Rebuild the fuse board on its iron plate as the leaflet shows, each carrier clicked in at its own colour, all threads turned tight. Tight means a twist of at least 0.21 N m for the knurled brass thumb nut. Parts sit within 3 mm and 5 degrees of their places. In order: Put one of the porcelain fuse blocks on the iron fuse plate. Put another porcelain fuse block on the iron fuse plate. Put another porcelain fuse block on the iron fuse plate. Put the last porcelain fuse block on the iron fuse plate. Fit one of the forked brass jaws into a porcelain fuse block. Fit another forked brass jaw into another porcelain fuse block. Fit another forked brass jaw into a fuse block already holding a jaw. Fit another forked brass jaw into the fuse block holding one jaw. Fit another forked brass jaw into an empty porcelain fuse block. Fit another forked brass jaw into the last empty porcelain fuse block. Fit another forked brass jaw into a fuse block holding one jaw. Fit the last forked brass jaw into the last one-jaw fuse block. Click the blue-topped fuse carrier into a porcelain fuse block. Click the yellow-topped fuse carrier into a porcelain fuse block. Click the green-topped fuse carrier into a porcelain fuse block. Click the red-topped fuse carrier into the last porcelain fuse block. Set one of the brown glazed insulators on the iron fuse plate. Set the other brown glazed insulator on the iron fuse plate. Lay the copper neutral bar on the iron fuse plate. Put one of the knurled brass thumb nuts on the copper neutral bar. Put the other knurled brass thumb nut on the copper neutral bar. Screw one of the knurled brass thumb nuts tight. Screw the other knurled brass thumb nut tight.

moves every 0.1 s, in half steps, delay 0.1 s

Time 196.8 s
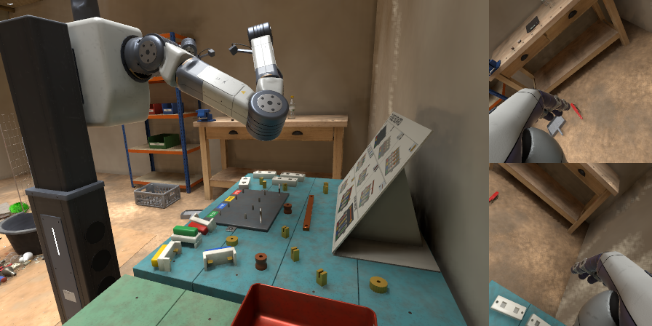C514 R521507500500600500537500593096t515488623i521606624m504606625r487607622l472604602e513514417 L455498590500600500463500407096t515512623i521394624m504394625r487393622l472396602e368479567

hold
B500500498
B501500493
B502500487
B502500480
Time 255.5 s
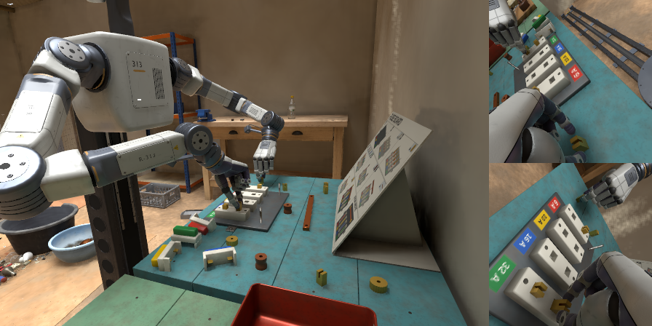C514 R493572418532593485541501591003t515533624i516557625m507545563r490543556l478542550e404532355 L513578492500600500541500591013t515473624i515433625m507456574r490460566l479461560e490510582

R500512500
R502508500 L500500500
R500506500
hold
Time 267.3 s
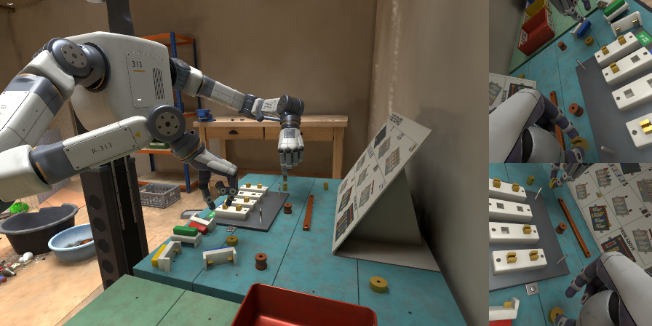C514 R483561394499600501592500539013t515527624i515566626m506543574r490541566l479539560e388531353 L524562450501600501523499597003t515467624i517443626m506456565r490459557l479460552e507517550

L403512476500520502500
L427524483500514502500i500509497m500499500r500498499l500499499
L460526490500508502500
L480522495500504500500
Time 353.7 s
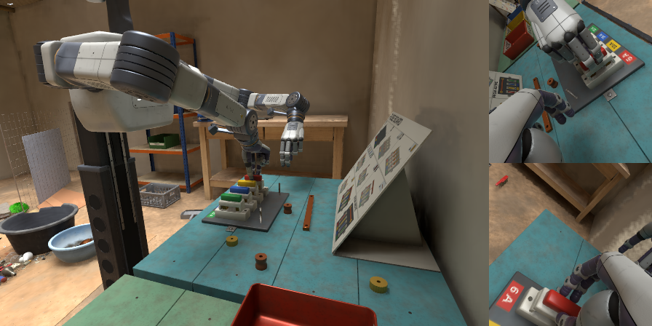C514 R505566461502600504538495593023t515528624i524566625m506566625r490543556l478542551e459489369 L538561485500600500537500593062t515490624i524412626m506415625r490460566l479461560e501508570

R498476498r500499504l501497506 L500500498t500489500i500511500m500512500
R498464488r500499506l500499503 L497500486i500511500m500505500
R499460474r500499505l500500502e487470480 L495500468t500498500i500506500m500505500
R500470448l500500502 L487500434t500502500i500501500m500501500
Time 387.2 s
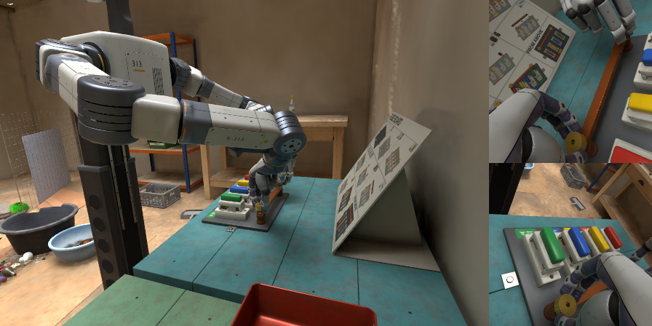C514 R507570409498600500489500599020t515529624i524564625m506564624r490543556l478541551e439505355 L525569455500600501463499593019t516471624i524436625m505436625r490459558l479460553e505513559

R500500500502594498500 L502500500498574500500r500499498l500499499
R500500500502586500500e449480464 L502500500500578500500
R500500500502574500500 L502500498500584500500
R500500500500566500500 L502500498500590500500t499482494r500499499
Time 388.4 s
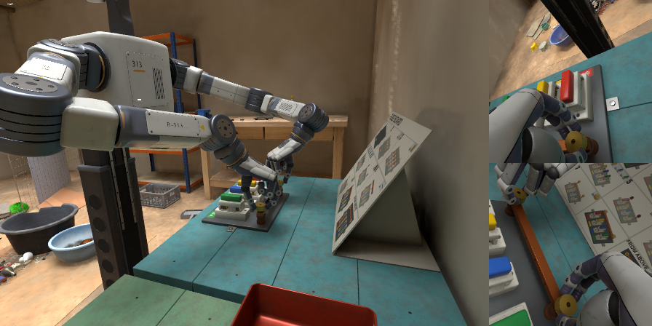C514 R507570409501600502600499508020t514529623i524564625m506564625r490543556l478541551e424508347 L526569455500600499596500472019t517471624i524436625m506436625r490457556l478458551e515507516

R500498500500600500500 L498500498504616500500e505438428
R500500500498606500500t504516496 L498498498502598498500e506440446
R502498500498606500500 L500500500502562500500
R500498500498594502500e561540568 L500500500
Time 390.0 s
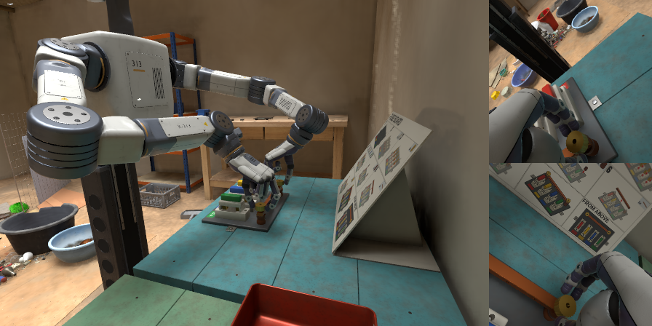C514 R507570409501600500600499492026t514526624i524567625m506567625r490543556l478541551e426511349 L526569455501600501600499491029t515475624i523432625m507431626r490458556l478459551e518500518

R500500498502412500500t500499500i500501500m500501500r500499502l500499502 L502500502498378500500m500500499r500503505l501502505e496508614
R500500498502420502500r500498506l500499503 L502500502498380500500r500501506l500501503
R500500498502428500500t501499500r500498504l500499503 L500500502498386500500l500500502e484494609
R502500498502432500500i500501500m501501500r500497504l501498503 L500500502498394500500r500499503l500500502
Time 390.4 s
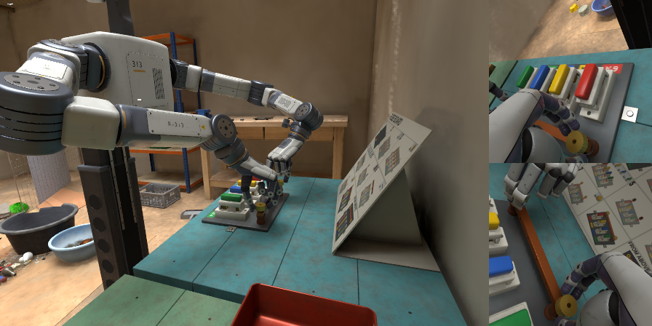C514 R507569409500600500591500542028t514525624i524568625m506568625r490542560l478540554e425500345 L526569455500600501579499561029t515476624i524432625m507431625r490460562l478461556e516500541

R502500498500432500500r500498504l501498503 L500498502498406500500r500500502
R502500498500432500500l501499503 L498500502498420500500r500500502l500500502e488478559
R500500498500426500500 L498500500498430500500
R500498502502420500500r500500502l500500502 L498500500498438500500l500500502
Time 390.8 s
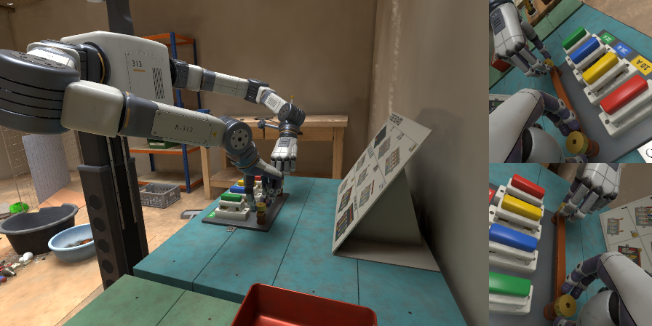C514 R507570408500600500561500579029t515525624i524568625m507569625r490539564l479539557e429498347 L526569455500600501527499596029t515476624i524432625m507431625r490460565l478461558e514496553

R500500502502408500500 L498500500500442500500
R502500502500396500500r500501501 L500500500500444500500
R502500502500386500500r500501501e583508563 L500500500500444500500
R502500502500380500500 L500500500500444500500
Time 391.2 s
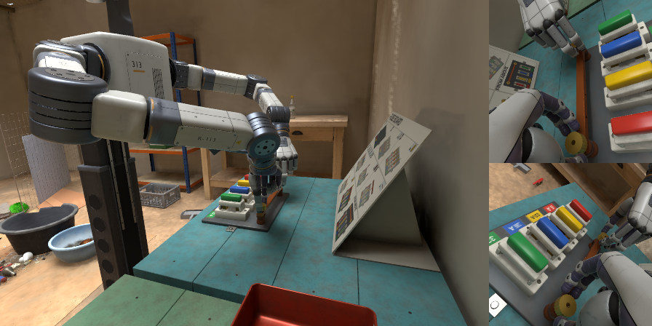C514 R507569409500600501498499600029t515525624i524568625m507569625r490540565l479538559e441503356 L526569455500600501486499599029t515476624i524432625m507431625r490459566l478461559e513494556

R500500500498378500500 L500500500500440500500
R498502500498376500500e585486585 L500500500500436500500
R500500500498376500500 L500498500500428498500
R502498498498376500500 L500500500500418498500
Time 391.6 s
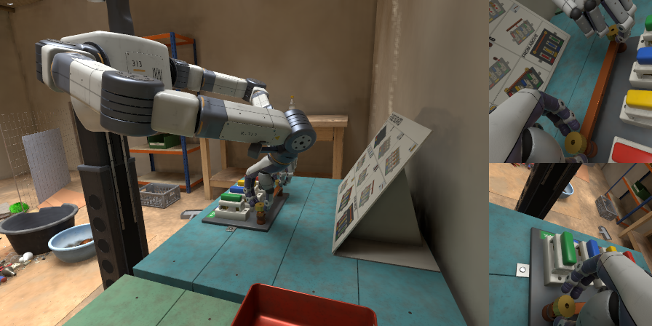C514 R507569409500600501423499563029t515524624i524568625m507569625r490540566l479538559e458501372 L526569455499600501446499584029t515476624i524432625m507431625r490459566l478461559e511501556

R500500498496382500500e546478560 L500500498500406500500e502548452
R500500498496392498500 L500500498500394500500
R502500498498420498500 L500500498500390498500e507548414
R502500498498458500500 L500500498502394500500
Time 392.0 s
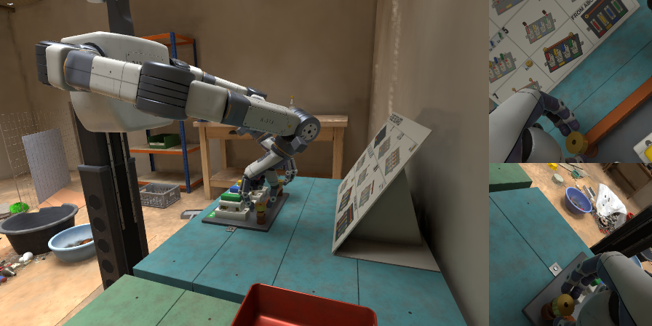C514 R507569409500600501401500489029t515524624i524568625m507569625r490540566l479538559e464497381 L526569455499600499405499531029t515476624i524432625m507431625r490459566l478461559e511512544

L500500498502422500500
R500500498 L498502500504460500500
hold
hold
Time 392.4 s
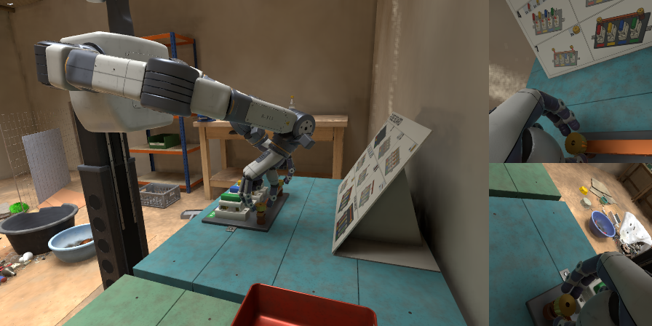C514 R507569409500600500402500479029t515524624i524568625m507569625r490540566l479538559e465497381 L526569455500600500401500485029t515476624i524432625m507431625r490459566l478461559e511517534

hold
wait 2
L500500498
L500502498
hold
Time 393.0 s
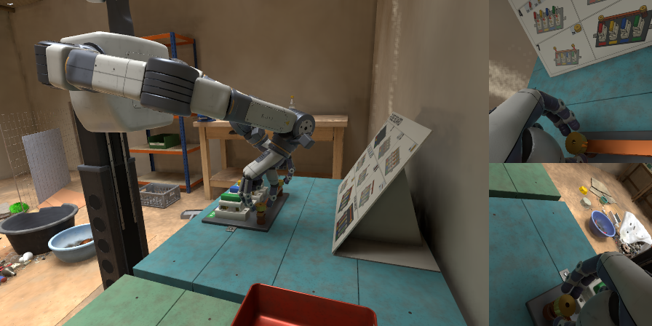C514 R507569409500600500402500479029t515524624i524568625m507569625r490540566l479538559e465497381 L526569455500600501401500486029t515476624i524432625m507431625r490459566l478461559e511517534

hold
hold
Rt500504500i500497500m500495500 L500500500498498500500t500495500i500505500m499505500
R500500500500498500500
Rt500504500i500497500m500495500 L500500500500500500500t500495500i500505500m500505500
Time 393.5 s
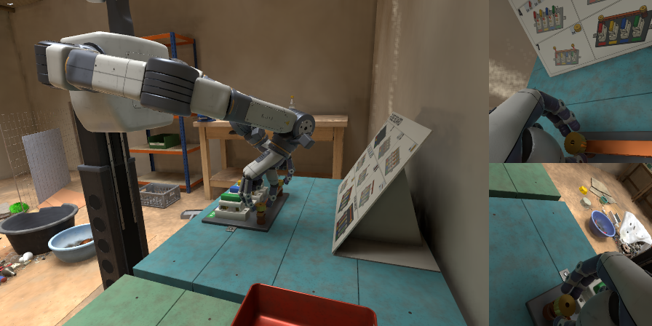C514 R507569409500600500402500478024t515527624i524566625m507566625r490540566l479538559e465497381 L526569455500600500401500485023t515473625i524435626m506434625r490459566l478461559e511517534

R500500500500506500500t500499500i500497501m499500500 L500500500500508500500t500500499i500505500m501500500
R500500500500540500500i500496501 L500500500500540500500t500495499i500502499m500502499
R500502500500576500500t500501500i499500500m500498499e485514479 L500500500500574500500t501488497i499505498m499505498r500500498l501500498e505462564
R500502500500602500500t500508498i499498498m500495498r500500499l500501500 L500500500500598500500t501481494i499507497m499509496r500500497
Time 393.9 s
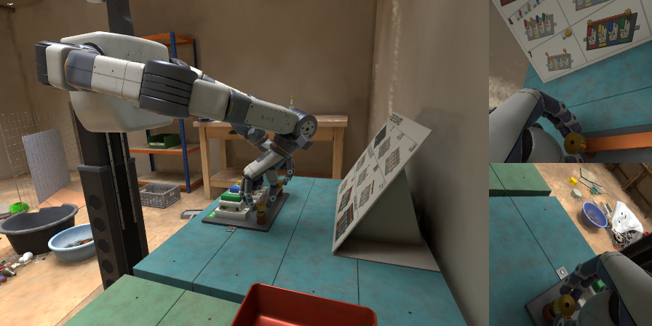C514 R507569409500600500401500513024t515526624i524565626m506565625r490540566l479539559e463498379 L526570455500600501402500520021t516472624i524437625m506435625r490459565l479461558e512513540

R500500502500616500500t501514497i499495498m500492498r500500497l501501498 L500498500500608500500t501481494i499508497l501499497
R500500500500622500500t502515496i499494498m500493498e443516428 L500498500500604500500m500509497r500500497e497444572
R500500498502624500500t503516496i499493498m500494498r500500497l501500497 L502498500498598500500r500500497l501500498
R498500498502622498500t503517495i499493498m500494497r500500497e421510415 L502498500498588500500i498508498l500500498
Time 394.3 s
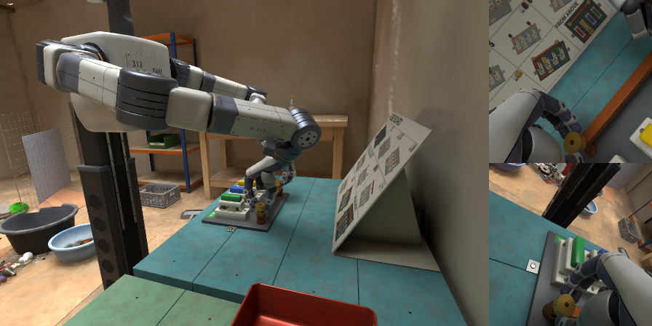C514 R508569409500600499436500577020t514528624i524564625m506563625r490540563l479539557e453502367 L525570455500600502433499574019t516471624i524437625m506436625r491459561l479460556e511503554

R498500498502622498500t503518495i499492498m500493497l500500498 L500498500498582500500m500508497r499500497l500500498
R498500500502616500500t504518495r500500497l500500498e413498427 L502498500498574500500
R498500500502610500500l500500498 L502498500498572502500r500499497l500499498
R498500500500592498500r500500497l500501498 L504498500500568500500e515460479
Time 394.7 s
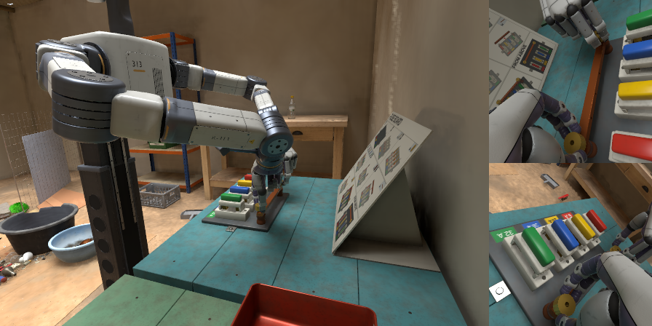C514 R508569408499600500514501599020t514529624i524564625m507563625r491540560l479539554e436502352 L525570455500600501482499598020t516471624i523437625m506436625r490459558l479460553e513493555

R498500502500576498500 L504498498500564500500
R498500502500564498500 L504498498500566500500t499482495r499499499l500499498e509504474
R498500502502558498500m499492497r499501499l500501498 L504498498498572500500
R498500502500554498500e485476487 L502498498498582500500
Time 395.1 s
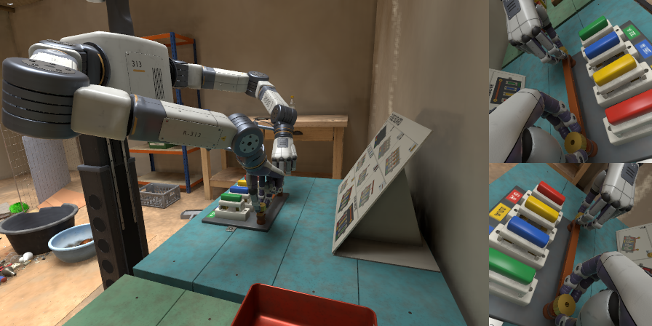C514 R507569408499600500559500580020t514529624i524564625m506563625r490540558l479541552e429498346 L525570455500600501529499596020t517471624i524437625m506436625r490458557l478458551e515493551

R498500502500554500500 L502500498500596500500r500499499
R498500502500554500500t505518495r500501499l500501499 L502500498500610500500e517522411
R498500502500554500500 L502500496500618502500
R498500502498556500500 L502500496502622502500t497482494e511502381
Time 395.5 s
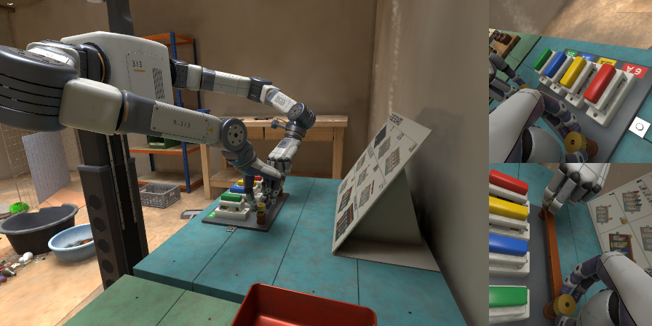C514 R507569408499600501586500552020t514529624i524564625m506563625r490541557l478542551e426497345 L526570455501600500586500551019t517471624i524437625m506436625r490457556l478458551e518498535

R500500504498560500500r500502499 L500500496502624500500
R500500504500568498500 L500500496502624500500e499490382
R500500504500578498500 L500500496502624500500
R500500504498588498500 L498500496502622500500
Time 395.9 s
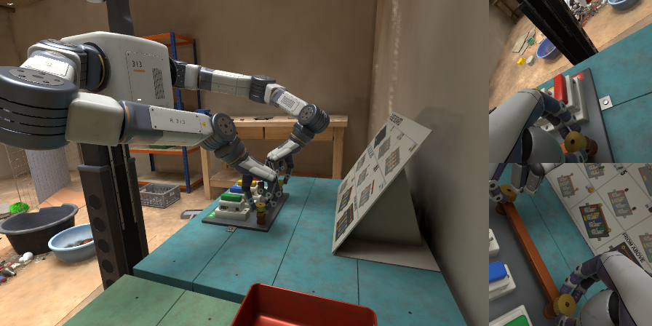C514 R507570408499600501600501506020t514529624i524564625m506563625r490543556l478542550e426505347 L526570455500600499594500467019t517470624i524436625m506436625r490457556l478458551e518496513

R500500504498600500500e546552546 L498498496502612500500e491482434
R502500504498608500500 L498498496502592500500t496483494
R502500502498606500500 L498500496502554500500
R502498502496590500500e557538564 L498498498502520500500
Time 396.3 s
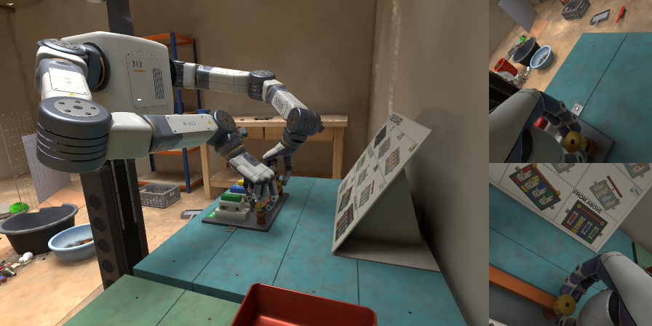C514 R507570408500600502579501438020t514529624i524564625m506563625r490543556l478542550e435516358 L526570455499600499558500418019t516470624i524436625m506435625r490457556l478458551e517494504

R502500502496552500500
R502500502498520500500
Rt506518494
hold
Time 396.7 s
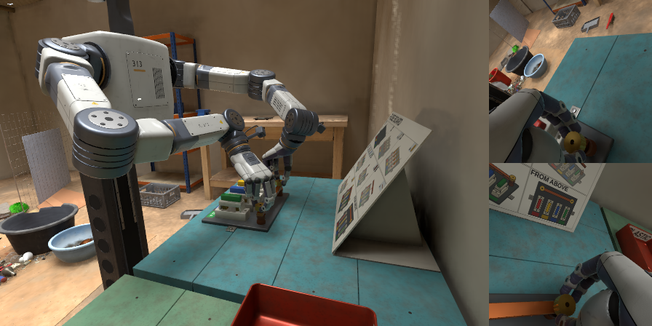C514 R507570408500600501561501421020t515529624i524564625m506563625r490543556l478542550e440518363 L526570455499600500556500417020t515470624i524437625m506435625r490457556l478458551e517493504

R502498502498498500500t505516495i498493498m500493498 Lt498485496m500508497
Rt502507498i499497499m500497499 Lt499493498i500504499m500504499
R502500502500496500500t499500500i500501500m500501500 L496500496500498498500t500501500i500499500m500499500
R502500502500470500500t500498500i501502500m500503500 L496500496500474498500t500502500i500497500m500497500
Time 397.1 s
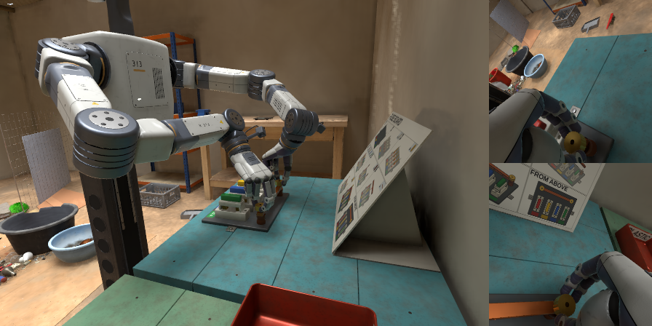C514 R507570409500600501562501421022t515527624i524565625m506563625r490543556l478542550e440518362 L526570455499600500557500418021t515471624i524436625m506434626r490457556l478458551e517493504

R502500502500434500500t500497500i500504500m500504500 L498500498500440500500t499504500i499496500m500496500
R500500500500406500500i500503500e450456438 L500500500502410500500m500497500e506514540
R500500500500392500500 L500500502502392500500t500502500m500499500
R498498500500392498500m500501500r500498504l500498503 L500500502500386500500i500499500r500501502l500501501e509512578
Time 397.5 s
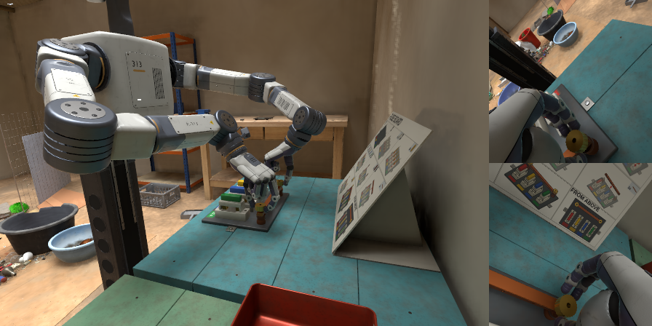C514 R507570409499600500595501468028t515525624i524568625m506567625r490543556l478542550e431511352 L526570455500600500592500460028t515475624i523432626m506431625r490457556l478458551e518496511

R498498500500400498500l500499503 L500500502500384500500r500502503
R500498500500410498500m501501500r500498507l501498506 L500498502500384500500r500502506l501502505e502508602
R500500500502416500500l501499503 L500500502498384500500r500501504l501501504
R500500498502422500500r500500504l500500502e506444488 L502500502498386500500e490494612
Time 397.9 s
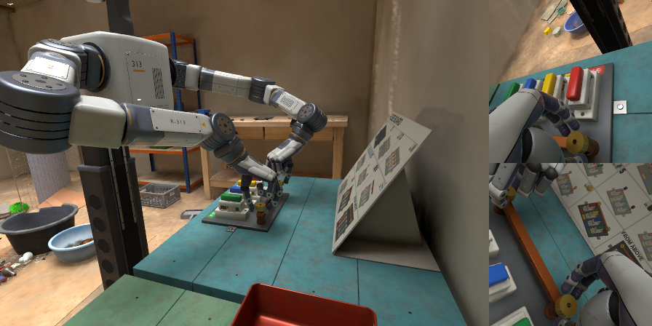C514 R507570409499600500592501538029t514525624i524568625m506568625r490541563l479540556e426501346 L526570455501600501587499549029t515475624i523431626m506431625r490460562l479460555e518498531

R500498498502424500500r500500502l500500502 L500500502498388500500r500500502l500500502
R502498498500430498500r500500502e526456503 L498498502498402500500r500500502
R502498498500432498500 L498500502498418500500r500500502l500500502e489478565
R502500500500432500500r500500501l500500502 L498500500498430500500r500500502
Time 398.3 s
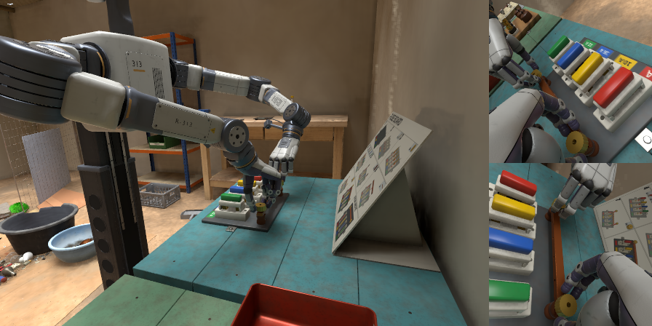C514 R507570409500600499568501574029t514525624i524568625m507568625r490541565l478540558e430493346 L526570455500600501544499590029t515475624i523431626m506431625r490460564l478460557e516495548

R502500500502428500500e529516519 L500498498498440500500r500500502l500500502
R500500502502420500500 L498500500500446500500r500500502
R500498502502406500500l501499501 L500500502500450500500
R498500502500392500500 L498500500500450500500l501500501
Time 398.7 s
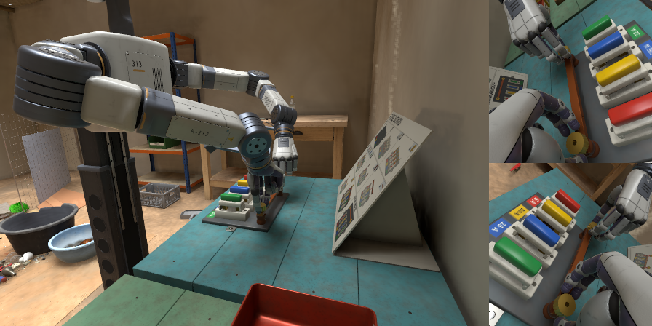C514 R507569409500600500517500598029t514525624i524568625m507568625r490541566l478539560e437498351 L526570455500600501506499600029t515475624i523431626m506431625r490460566l478460559e515489552

R500500500500384500500e585510567 L498500500500452500500
R502500500500378500500 L498500500500452500500
R502500502498376500500 L500500500500450500500
R500500502498376500500e579490587 L500500500500446500500
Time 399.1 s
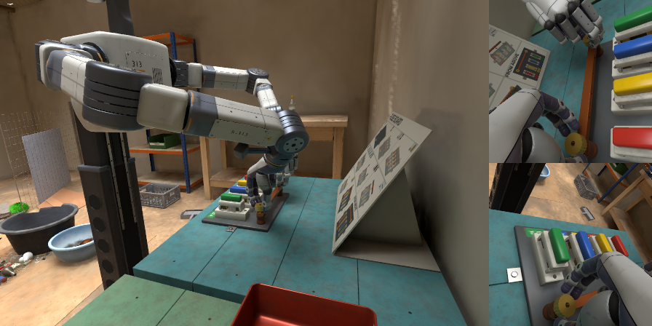C514 R507570409501600501438500579029t514525624i524568625m507568625r490541566l479539560e453499365 L525570455500600501472499596029t515475624i523431626m506431625r490460566l479461559e514490554

R500500500496376500500 L502500500500440500500
R500500498496380500500e555480572 L502500500500434500500
R500500498496386500500 L500500498500424498500
R502498496498400500500 L500500498500416498500e502542462
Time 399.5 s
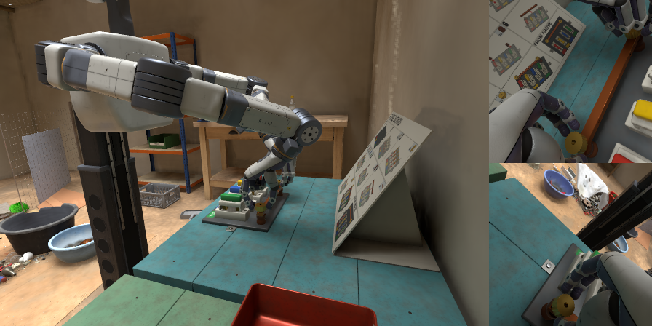C514 R507569409500600501400500506029t514525624i524568625m507568625r490541566l479539560e464496379 L526570455499600501432499573029t515475624i523431626m506431625r490460566l479461559e513499553

R502500498498438500500 L500500498500402500500
R500500498498476500500 L500500498500394500500e509544422
L498502498502396500500
L500500498502410500500
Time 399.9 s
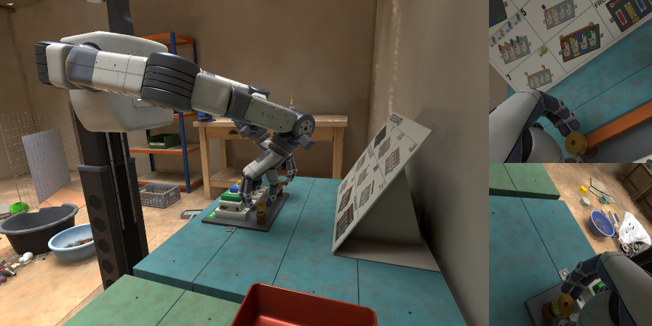C514 R507569409500600501402500479029t514525624i524568625m507568625r490541566l479539560e465495382 L526569455500600499401500511029t515475624i524431626m506431625r490460566l479461560e514508540

L498500500502442500500
hold
hold
hold
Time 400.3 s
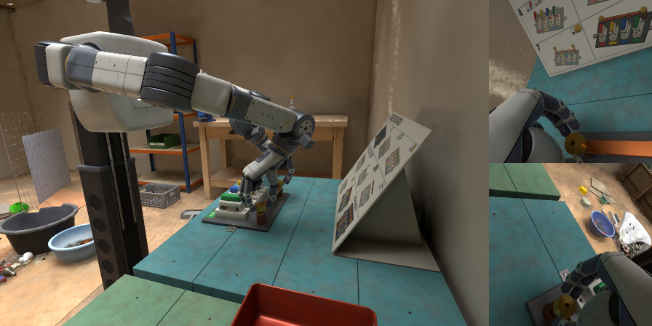C514 R507569409500600500402500479029t514525624i524568625m507568625r490541566l479539560e465495382 L526569455500600500401500486029t515475624i523431626m506431625r490460566l479461560e514512533

hold
Rt501504500i500495500m500495500 Lt500495500i500506500m500505500
R500500500500498500500 L500500500500498500500
Rt500504500i500495500m500495500 L500500500i500506500m500505500
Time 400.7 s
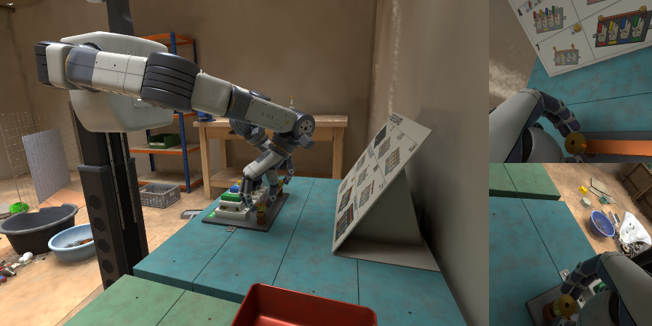C514 R507569409500600500402500478024t515526624i524565625m507565625r490541566l479539560e465495382 L526569455500600500401500485023t515473624i524435626m506434626r490460566l479461560e514511533

R500500500500506500500t500499500i499500500m500499500 L500502500500506500500t501500500i500501500m500501500
R500502500500540500500t500507499i499497499m500497499l500500499 L500502500500538500500t501493498i500504498m500504498r500500499l500500499e503478530
R500502500500578500500t501514496i499493498m499494497r500500497l500500497 L500500500500572500500t501486496i499507498m500507497r500500497l500500497
R500502500500604500500t502519494i499491497m499491496l501500497e474518461 L500500500500594500500t501481494i499509497m500509496
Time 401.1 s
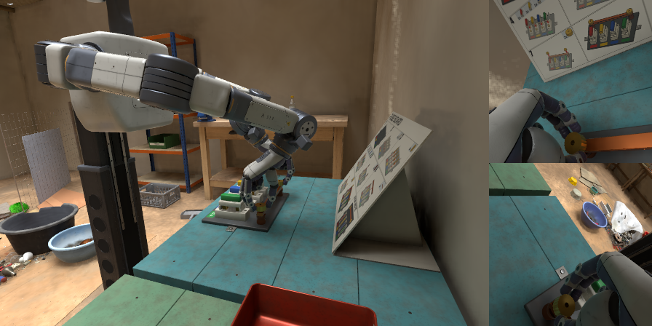C514 R507570409500600500401500514020t514528624i524564625m506564625r490541564l479539558e464496380 L526570455500600500402500518020t516472624i524437625m506436625r490460564l479460558e514508539

R500500500500616500500t503517495r500500497 L500500500500602500500r500500497l501500497
R500500500500622500500t503518495i498490497r500500497l501501497e445512426 L500498500500598500500r500500497l501499498e495452570
R500500500500624500500 L500498500498592500500l501499498
R500500500502624500500r500500497l500500498e419504413 L500500500498584500500r500500497l500500498
